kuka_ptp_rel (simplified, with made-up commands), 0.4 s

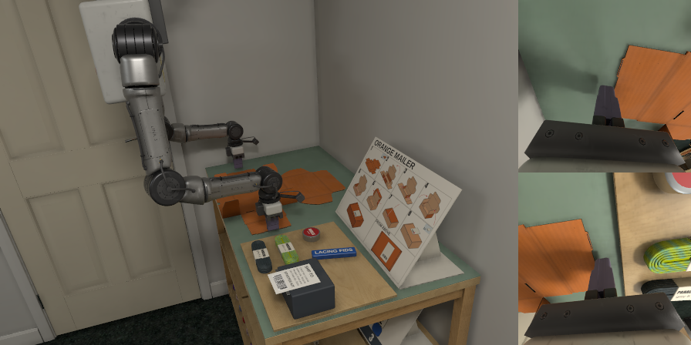R joints -6 12 -13 90 11 -81 12, 345 -240 30, 0 0 -100, 1 -100 0, 0. L joints -7 7 7 88 8 -83 -7, 337 328 30, -1 -1 -100, 2 -100 1, 0. Torso joints 672. Base. Camera 106 -1311 727, 18 89 -41, 97 -24 -10

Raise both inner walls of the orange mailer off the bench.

R: PTP_REL {A1 0.58, A2 -0.41, A3 -0.23, A4 -3.93, A5 -0.16, A6 3.21, A7 -0.50}
R: GRIP(0.2)
L: PTP_REL {A1 0.61, A2 -0.08, A3 -0.20, A4 -3.87, A5 -0.11, A6 3.23, A7 -0.30}
